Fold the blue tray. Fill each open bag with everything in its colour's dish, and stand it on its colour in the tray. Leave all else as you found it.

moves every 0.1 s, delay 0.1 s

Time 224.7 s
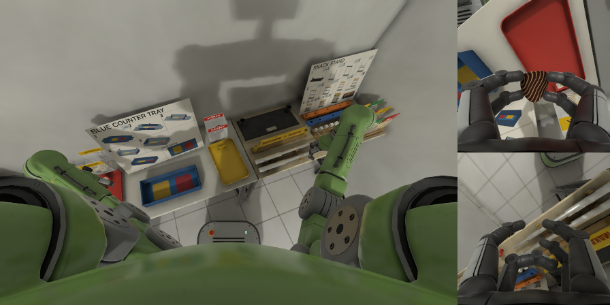C561 R599661337500600500403500525026t518479646i518522646m482517645r482522597e562611271 L366673307499600500400499504031t518525630i518478630m482477631r482523630e430619264 E500562

L547497544501472499500
L557495541501478499500
L564494534501487499500
L568493528
L569492524500499498500
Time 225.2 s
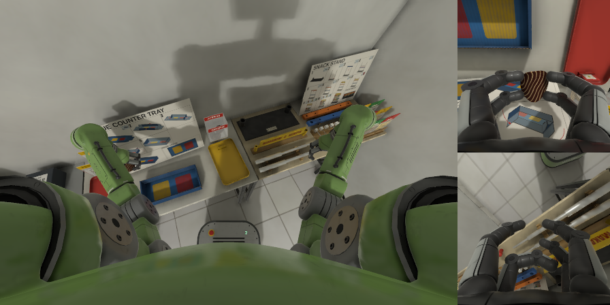C561 R599661337500600500403500525026t518479646i518522646m482517645r482522597e562611271 L391671326499600500406499466031t518525630i518478630m482477631r482523630e438616265 E500562

L570492524i500503500m500506496r500495499
L569493524
L569493524501500499500
Re500499500 L569493524e512496511
L570492523e512495516
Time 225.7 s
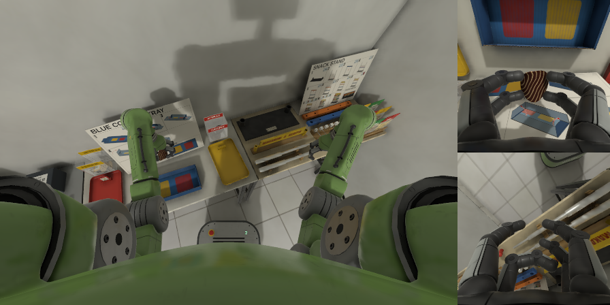C561 R599661337500600500403500525026t518479646i518522646m482517645r482522597e562611271 L431667342499600500406499465031t518525630i518478630m482477631r482523630e448612267 E500562

L570492523e513492521
L569492524e516491525
L568492525e519490530
L566492528e521488534
L556493537e523487543
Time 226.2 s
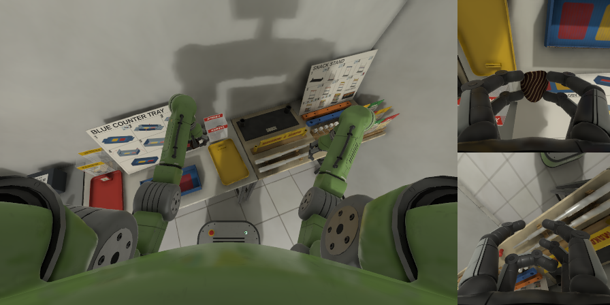C561 R599662337500600500403500525026t518479646i518522646m482517645r482522597e561611271 L463664354499600500406499465031t518525630i518478630m482477631r482523630e454609277 E500562

L542495547
L524496555
L510497558
L501504552
L498511542
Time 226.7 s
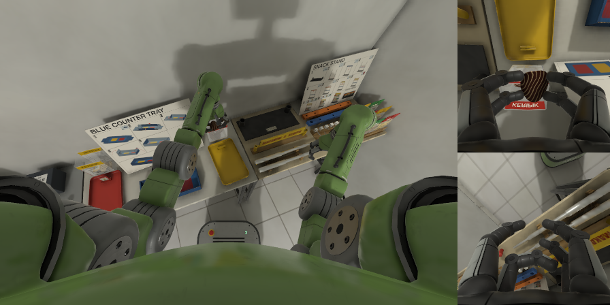C561 R599661337500600500403500525026t518479646i518522646m482517645r482522597e561610270 L482662381499600499406499465031t518525630i518478630m482477631r482523630e464596309 E500562

L498518524
L498520508
L498514500
L498505499
hold
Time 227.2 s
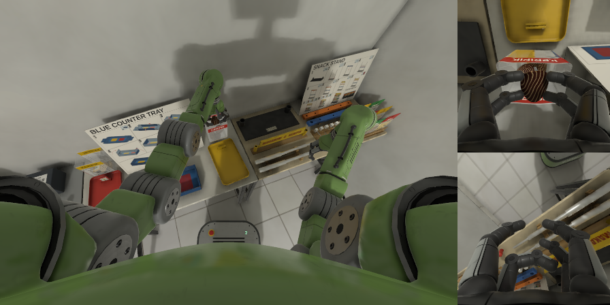C561 R599661337500600500403500525026t518479646i518522646m482517645r482522597e561610270 L481670390500600500406500465031t518525630i518478630m482477631r482523630e465595315 E500562

L499500498
hold
hold
hold
hold
hold
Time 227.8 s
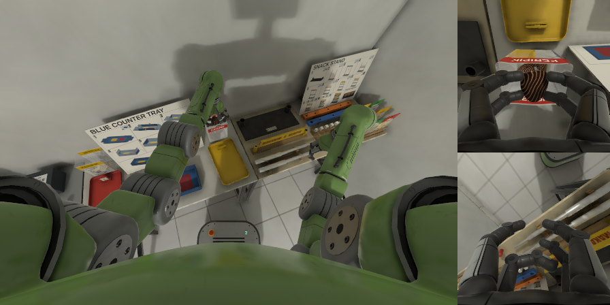C561 R599661337500600500403500525026t518479646i518522646m482517645r482522597e561610270 L481670390500600500406500465031t518525630i518478630m482477631r482523630e465596315 E500562

L498499499
hold
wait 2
Lt500499499i500501500m500504498r500498500
Lt500501500i500501500m500499500r500499500
Li500499500r500501500
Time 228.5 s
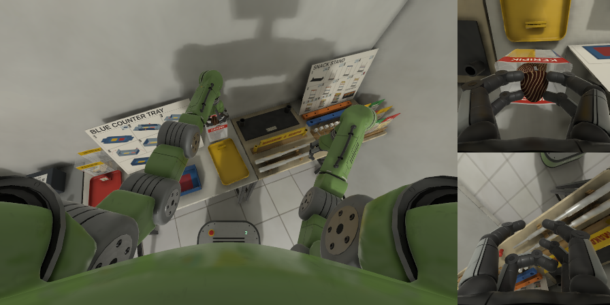C561 R599661337500600500403500525026t518479646i518522646m482517645r482522597e561610270 L481670390500600500406500465031t518525630i518478630m482477631r482523630e465596315 E500562

Lt500502500i500498500m500498500r500502500
L499497498t500503500i500497500m500497500r500503500
L499493498t500503500i500496500m500497500r500503500
L499483498t500507502i500491503m500492502r500508503
L500475495t500508506i500488507m500489506r500511507
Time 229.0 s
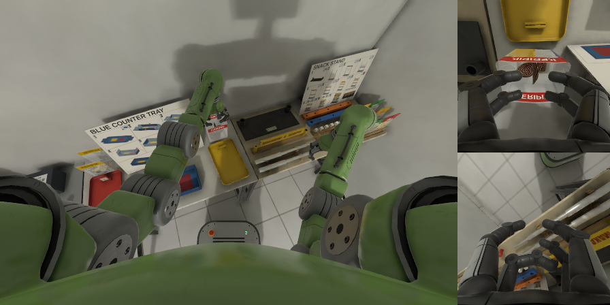C561 R599661337500600500403500525026t518479646i518522646m482517645r482522597e561610270 L481668390500600500406500465039t518529631i518475630m482473631r482526630e465596315 E500562

L502478477i500490507
L503487455
L499494440e493522448
L493498436e489523445
L475503442
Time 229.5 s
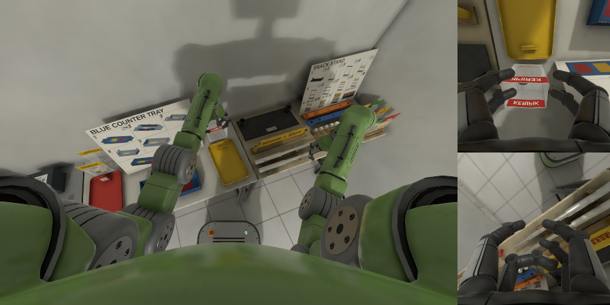C561 R599662337499600500403499525026t518479646i518522646m482517645r482522597e561611270 L482661371500600502406501465057t518536637i518463637m482463637r482537637e463601298 E500562

L454508452
L439509464t500501501
L432510471
L431509474
L430509474
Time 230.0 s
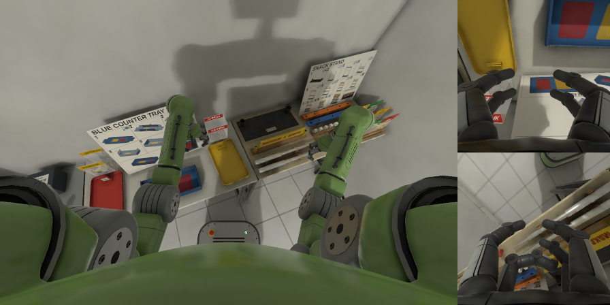C561 R599662337499600500403499525026t518479646i518522646m482517645r482522597e562611271 L455665351501600501406501465058t518537638i518463637m482463637r482537637e453610274 E500562

L430509474
L430509474
L430509474
L430509474
L431509474
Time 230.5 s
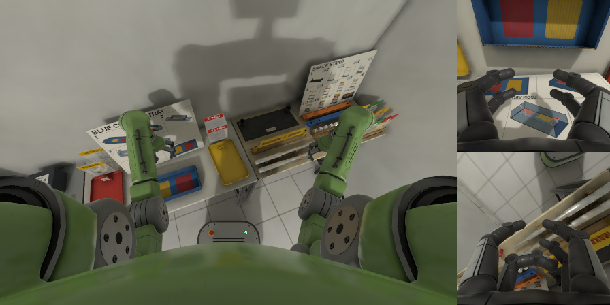C561 R599662337499600500403499525026t518479646i518522646m482517645r482522597e561611271 L419669338501600501406501465058t518537638i518463637m482463637r482537637e445614265 E500562

L430509474
L430509474e480509505
L431509473
L433507468
L435505464
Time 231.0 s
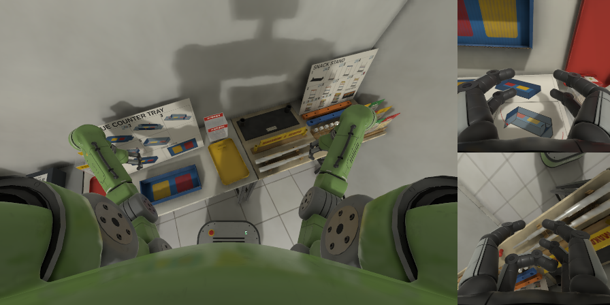C561 R599661337500600500403500525026t518479646i518522646m482517645r482522597e562610271 L383672324501600501406501465058t518537638i518463637m482463637r482537637e435616266 E500562

L439508458500501502500
L443511455
L454525463
L466542476499500501500
L478548488
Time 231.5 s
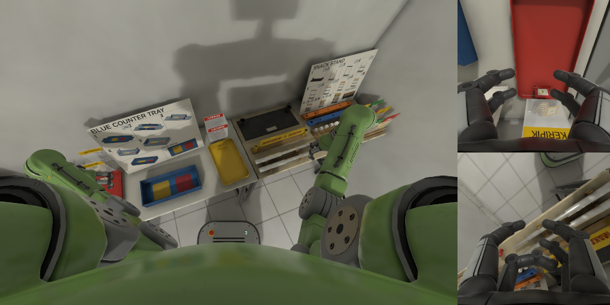C561 R599661337500600500403500525026t518479646i518522646m482517645r482522597e562610271 L355681304501600501406501466058t518537638i518463637m482463637r482537637e422618266 E500562

L487542495
L495531498
L499521498
L502510495
L504503491
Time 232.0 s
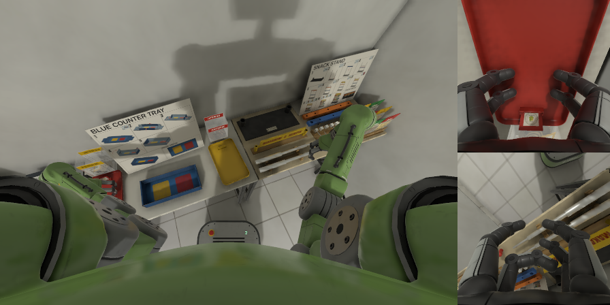C561 R599661337500600500403500525026t518479646i518522646m482517645r482522597e562610271 L350699302501600500406501466058t518537637i518463637m482463637r482537637e417622267 E500562

L505502489
L504501488
L503495491
L501485496t501500500
L500473501
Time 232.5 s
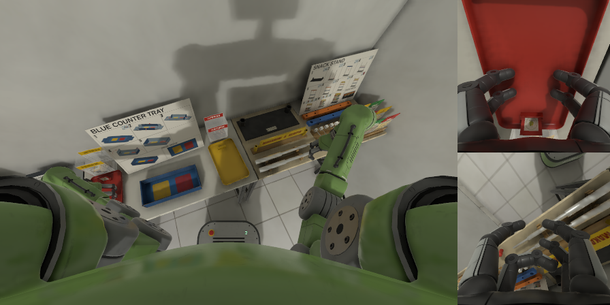C561 R599661337500600500403500525026t518479646i518522646m482517645r482522597e562610271 L351697298500600500406500466058t518537638i518463637m482463637r482537637e420624264 E500562

L499464504
L499466504
L499472503t499500500
L500484502
hold
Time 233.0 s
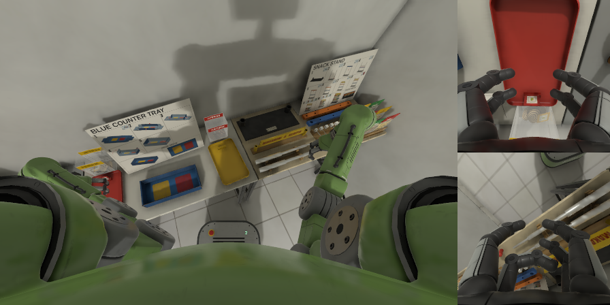C561 R599661337500600500403500525026t518479646i518522646m482517645r482522597e562610271 L351682300500600500406500466058t519537637i518463637m482463637r482537637e420619265 E500562

L500499499
hold
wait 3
L501500500
hold
L501499499
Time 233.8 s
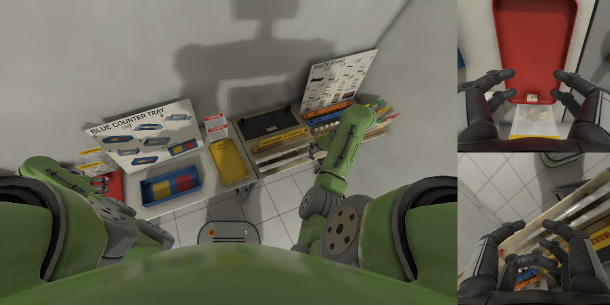C561 R599661337500600500403500525026t518479646i518522646m482517645r482522597e562610271 L351681300500600500406500466058t518537637i518463637m482463637r482537637e419618265 E500562

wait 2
Lt500501501i500499501m500499501r500501501
Lt500508505i500492505m500492505r500508505
Lt500521510i500479510m500480510r500521510
Lt500530508i500470508m500470508r500530508
Lt500525504i500473504m500473504r500527504
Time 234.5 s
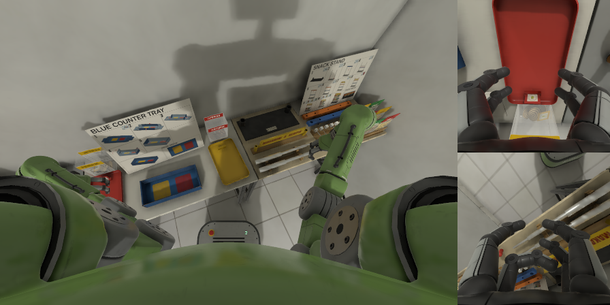C561 R599661337500600500403500525026t518479646i518522646m482517645r482522597e562610271 L351681300500600500406500466088t518552646i518448645m482448645r482552645e419618265 E500562

Li500483500m500483500r500517500
Lt501507499
hold
hold
Lt500501500
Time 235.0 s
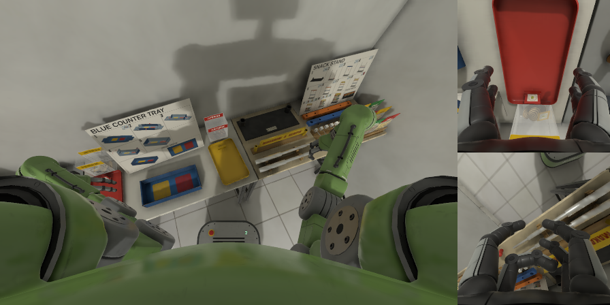C561 R599661337500600500403500525026t518479646i518522646m482517645r482522597e562610271 L351681300500600500406500466126t519574647i518425647m482426646r482574646e419618265 E500562

L501500499500496500500t500491500i500506500m500506500r500494500
L501502499500489500500t500487500i500512500m500512500r500488500
L501504499500480500500i500511500m500512500r500488500
L501505498500473500500t500492500i500511500m500511500r500489500
L501506497500469500500t500494500i500511500m500512500r500488500
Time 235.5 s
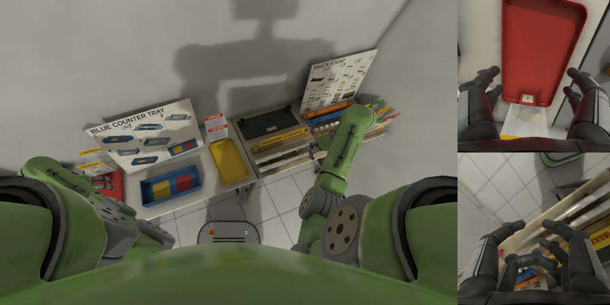C561 R599661337500600500403500525026t518479646i518522646m482517645r482522597e562610271 L351683300500600500418500443106t519560647i518439647m482439647r482561647e420618265 E500562

L501506497501467500500t500495500i500511500m500512500r500488500
L501506498501467500500t500495500i500511500m500511500r500489500
L501506498500467500500t500494500i500511500m500512500r500488500
L501507498500467500500t500493500i500511500m500512500r500488500
L501508498500467500500t500492500i500511500m500512500r500488500
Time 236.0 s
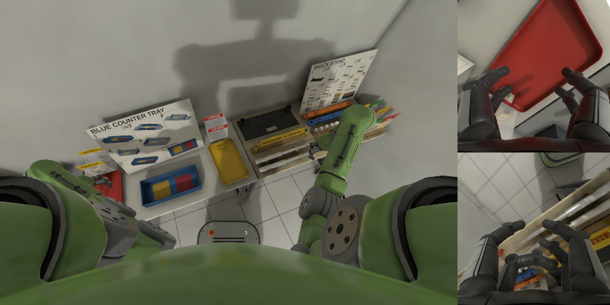C561 R599661337500600500403500525026t518479646i518522646m482517645r482522597e562610271 L351686299500600500460500408082t519552647i518454647m482455647r482545647e420617264 E500562

L501510498500467500500t500491500i500511500m500512500r500488500
L501511498500467500500t500491500i500512500m500511500r500489500
L501512498500469500500t500491500i500506500m500505500r500495500
L500511499500472500500t500489500i500506500m500505500r500495500
L501512499500479500500t500488500i500504500
